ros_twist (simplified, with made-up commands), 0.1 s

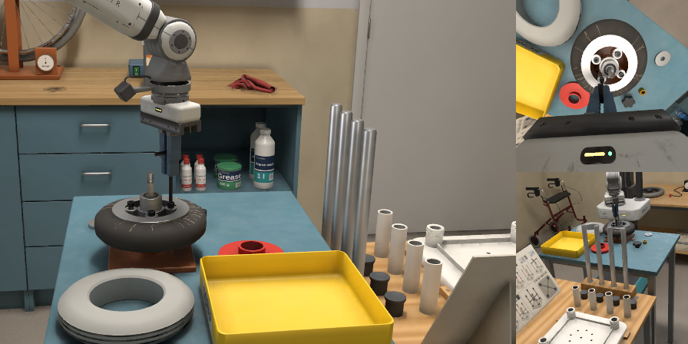R 581 235 169, 0 0 -100, -56 83 0, 5. Base. Camera 511 -932 534, 18 94 -30, 98 -18 4

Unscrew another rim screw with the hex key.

twist: {linear: {x: -0.003, y: -0.001, z: 0.007}, angular: {x: 0.01, y: 0.01, z: -2.21}}
gripper: {position: 0.000}
cmd_vel: {linear: {x: 0.000, y: 0.000}, angular: {z: 0.00}}
